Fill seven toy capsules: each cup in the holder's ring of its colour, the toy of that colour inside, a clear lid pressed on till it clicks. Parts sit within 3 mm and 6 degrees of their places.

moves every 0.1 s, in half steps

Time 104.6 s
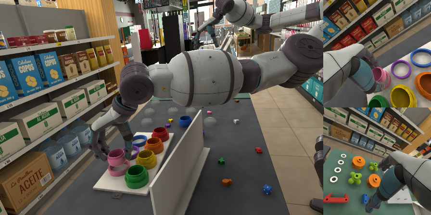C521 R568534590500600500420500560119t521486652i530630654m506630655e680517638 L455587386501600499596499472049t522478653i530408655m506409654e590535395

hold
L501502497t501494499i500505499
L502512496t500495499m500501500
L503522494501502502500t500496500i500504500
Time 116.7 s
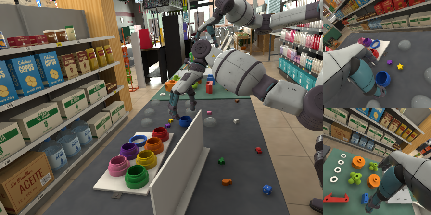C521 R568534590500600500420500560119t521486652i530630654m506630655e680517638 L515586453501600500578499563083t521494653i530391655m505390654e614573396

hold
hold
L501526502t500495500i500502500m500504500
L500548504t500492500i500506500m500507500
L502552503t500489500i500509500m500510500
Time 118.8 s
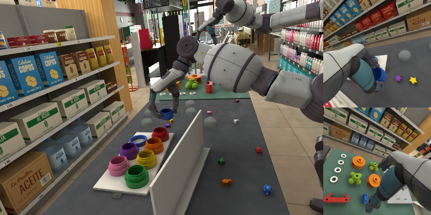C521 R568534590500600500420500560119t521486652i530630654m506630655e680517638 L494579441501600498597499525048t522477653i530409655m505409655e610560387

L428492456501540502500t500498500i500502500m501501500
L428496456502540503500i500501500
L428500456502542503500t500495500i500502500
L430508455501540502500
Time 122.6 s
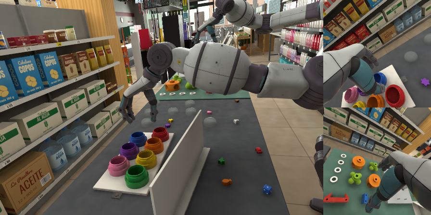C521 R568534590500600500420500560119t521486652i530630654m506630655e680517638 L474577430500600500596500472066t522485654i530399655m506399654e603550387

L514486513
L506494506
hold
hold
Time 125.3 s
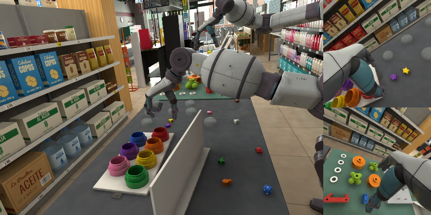C521 R568534590500600500420500560119t521486652i530630654m506630655e680517638 L492587447500600500596500472046t522491653i523404644m508446593e613559384

L527540526t502488486i502503492
L514532513t502489482i501503496
L506522506t501492487i500502499
L503512501t500496493
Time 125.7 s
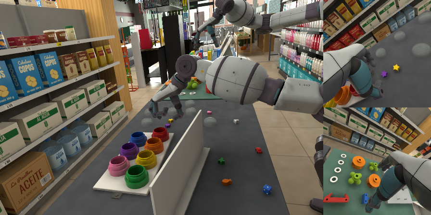C521 R568534590500600500420500560119t521486652i530630654m506630655e680517638 L496593451501600500596499472029t524477636i525409635m508446593e615563384

Lt500497498
L500500500t500500502i500502500m500500499
Lt500501500i500501500
Lt500499499
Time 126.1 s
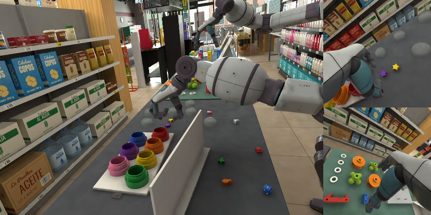C521 R568534590500600500420500560119t521486652i530630654m506630655e680517638 L496594451501600500596499472027t524476635i525411635m508446592e616563384

L499512505t500499499i500502500
L495530515498502501500t500499499i500503500m500500501
L494544517t501496500i501505500
L494544513t501495499i501505500
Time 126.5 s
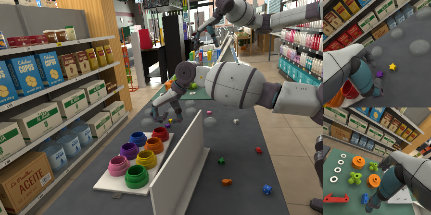C521 R568534590500600500420500560119t521486652i530630654m506630655e680517638 L495600453501600499596499471022t524473634i525415635m508446593e615565386

L497536506t500495500i500505500
L499524503t500496500i500505500
L500512500i501505500
Lt500497500i501505500
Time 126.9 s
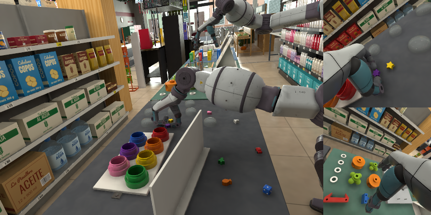C521 R568534590500600500420500560119t521486652i530630654m506630655e680516638 L495604454500600499596500471014t524468633i526421635m508446593e616567387

Lt500497500i501505501
Lt500496500i500504501
Lt500496500i500504501
Lt500501500i500502500
Lt500499499i500502499m500500499
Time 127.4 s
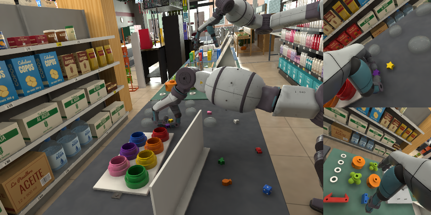C521 R568534590500600500420500560119t521486652i530630654m506630655e680517638 L495604454500600499596500471009t524465634i527425636m508446593e616567387

Lt500497498i500503498m500500496
L500500500t501494498i501504498
L500492500m500500496
L497478495t500495498i501506498m500500496
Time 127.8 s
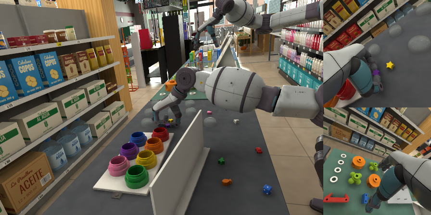C521 R568534590500600500420500560119t521486652i530630654m506630655e680517638 L495604454500600499596499471007t525464633i527426635m508446589e616567387

L493458488m500500496
L482446473m500500496
L467442452t500495499m500500496
L452446429
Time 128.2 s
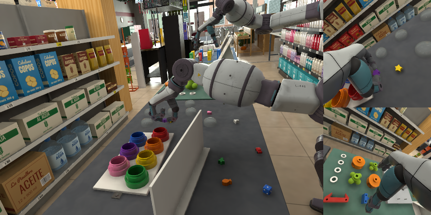C521 R569534590500600500420500560119t521486652i530630654m506630655e680517638 L491594448500600499596500471007t524463633i527426635m508446584e613562385

L441454414m500500496
L435464408
L436472405m500499497
L436478405
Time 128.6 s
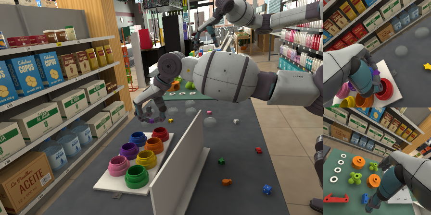C521 R568534590500600500420500560119t521486652i530630654m506630655e680517638 L479586430501600499596499471007t524463633i527426635m508445580e608553384

L435484404
L436494405
L438504409
L447520424
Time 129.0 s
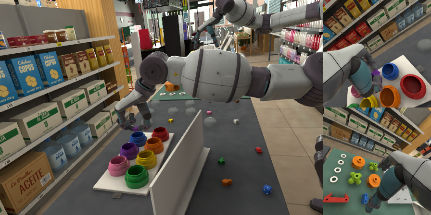C521 R568534590500600500420500560119t521486652i530630654m506630655e680517638 L466584411501600500596499471008t524463633i527426635m508445579e600547388

L462536446
L479542471
L490538487
L496522498
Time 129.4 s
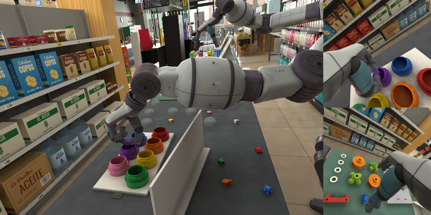C521 R568534590500600500420500560119t521486652i530630654m506630655e680517638 L460591403501600500596499471008t524463633i527426635m508445579e596546393

L500510500
hold
hold
Lt501497499i501503499
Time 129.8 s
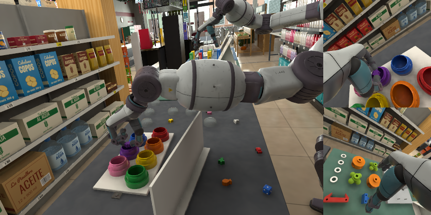C521 R568534590500600500420500560119t521486652i530630654m506630655e680517638 L460593403500600499596499471008t524463633i527426635m508445579e596547393

Lt500499500i500501500
L500500500503500501500t500501500i500499500
hold
L500498500500500500500t500501499i500499499
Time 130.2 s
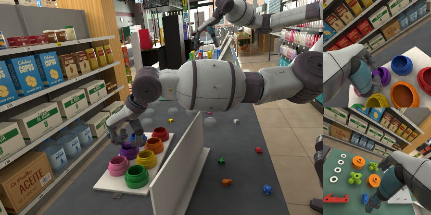C521 R568534590500600500420500560119t521486652i530630654m506630655e680517638 L460593403500600500596500471009t524464633i527425636m508445579e597547393

L501494502t500502500
L501486502t500506501i499495500m500500501
L500476500t500509501i498488500m500501506
L502460499t500509500i498487500m500500507
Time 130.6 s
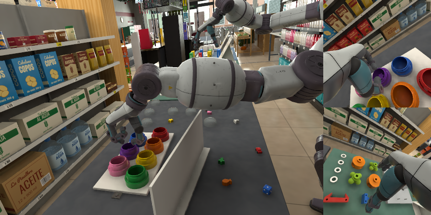C521 R568534590500600500420500560119t521486652i530630654m506630655e680517638 L460590403500600500596500471018t524470634i526419635m508445581e597546392

L506444499t500504499m500500507
L519422496m500500507
L533408493502498499500t500498500m500501506
L555404487e535496457
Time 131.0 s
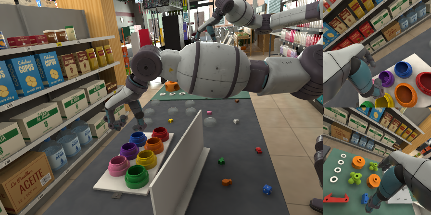C521 R568534590500600500420500560119t521486652i530630654m506630655e680517638 L463575403500600500596500472026t524474633i525410635m508446590e599541386

L575414482500496500500m500500502e546514455
L587434475e555532459
L591448470501496497500m500500501e558532460
L598468466502494496500
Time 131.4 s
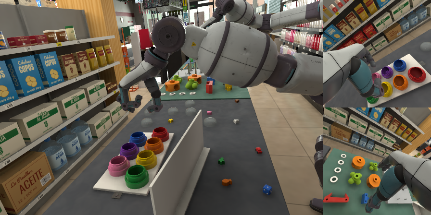C521 R569534590500600500420500560119t521486652i530630654m506630655e680517638 L480561398499600500597501474025t524473633i525410635m508446592e609547378

L604474460501494497500
L609484453500494496500
L611490448500494496500
L610498443500494496500
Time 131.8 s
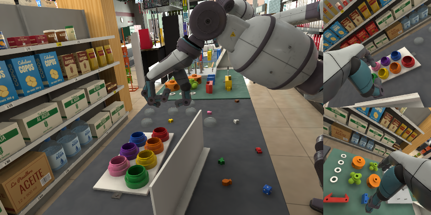C521 R568534590500600500420500560119t521486652i530630654m506630655e680517638 L501556390498600500598502478024t524473633i525410635m508446593e624558372

L607504438500494496500
L604508435500496496500
L601514430500496496500
L599520427500494496500
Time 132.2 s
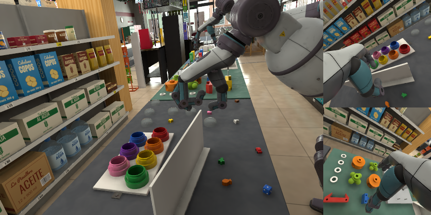C521 R568534590500600500420500560119t521486652i530630654m506630655e680517638 L522557377499600500598501482024t524473633i525410635m508446593e639568371

L595526424500494496500
L589534423501494497500
L584544421501494497500
L578560423
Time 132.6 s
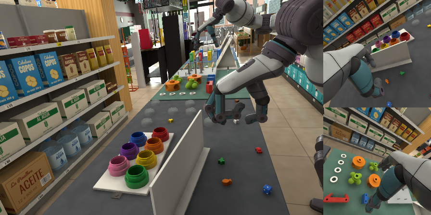C521 R568534590500600500420500560119t521486652i530630654m506630655e680517638 L540563362499600501599501486024t524473633i525410635m508446593e653577371

L569572428499496498500
L556584437499496498500
L543594450499496498500
L528590468
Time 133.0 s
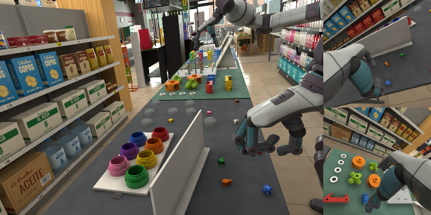C521 R569534590500600500420500560119t521486652i530630654m506630655e680517638 L552579349500600501599500488024t524473633i525410635m508446593e667584374

L517580481
L507560492
L502544496
L500524500
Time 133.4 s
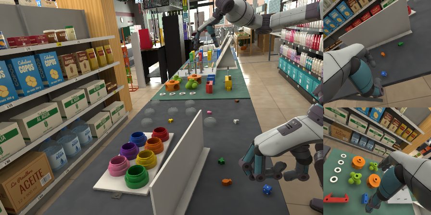C521 R568534590500600500420500560119t521486652i530630654m506630655e680517638 L554592346500600501599500489024t524473633i525410635m508446593e672588377

hold
hold
hold
hold
L493518508t500498500i500502500e495508512
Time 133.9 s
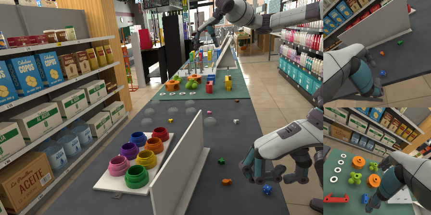C521 R568534590500600500420500560119t521486652i530630654m506630655e680517638 L554594346500600500599500489024t524473633i525410635m508446593e672588378

L488536516499500498500t500495500i500505500e497514518
L488546516
L493540508i500505500
L498530504i500505500
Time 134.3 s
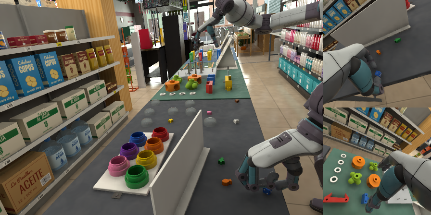C521 R568534590500600500420500560119t521486652i530630654m506630655e680517638 L552601349501600500599499489017t524468633i525415635m508446593e672591381

L500518500t500499500i500505500
Lt500498500i500505500
Lt500497500i500505500
Lt500496500i500505500
